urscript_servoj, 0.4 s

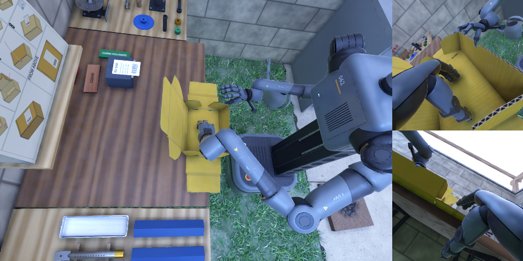R joints -34 -4 9 104 142 -53 -136, 429 -200 719, 93 24 -27, 26 7 96, 96, tips 17 -13 122, 29 104 124, 6 107 125, -18 107 121. L joints 46 40 -46 95 87 -70 -46, 551 40 778, 1 -2 -100, 7 100 -2, 81, tips 17 2 124, 28 -95 125, 6 -95 124, -17 -95 121. Torso joints 560. Base. Camera 739 359 1636, -16 -38 -91, -99 3 16
servoj([-0.5960, -0.0616, 0.1649, 1.8089, 2.4841, -0.9171, -2.3812]) # right
rq_move(0) # right
set_thumb([0.017, -0.013, 0.122]) # right
set_index([0.029, 0.104, 0.124]) # right
set_middle([0.006, 0.107, 0.125]) # right
set_ring([-0.018, 0.107, 0.121]) # right
servoj([0.7973, 0.7008, -0.8093, 1.6566, 1.5140, -1.2140, -0.8041]) # left
rq_move(41) # left
set_thumb([0.017, 0.002, 0.124]) # left
set_index([0.028, -0.095, 0.125]) # left
set_middle([0.006, -0.095, 0.124]) # left
set_ring([-0.017, -0.095, 0.121]) # left
set_torso([0.560])
set_base([0.000, 0.000, 0.0000])

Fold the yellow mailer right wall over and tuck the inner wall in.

servoj([-0.4898, -0.0200, 0.1729, 1.6241, 2.5403, -0.9735, -2.4538]) # right
set_thumb([0.017, -0.013, 0.123]) # right
set_index([0.029, 0.106, 0.124]) # right
servoj([0.7833, 0.6938, -0.8094, 1.6359, 1.5261, -1.2059, -0.8295]) # left
rq_move(80) # left
set_thumb([0.019, -0.003, 0.124]) # left
set_middle([0.006, -0.096, 0.125]) # left
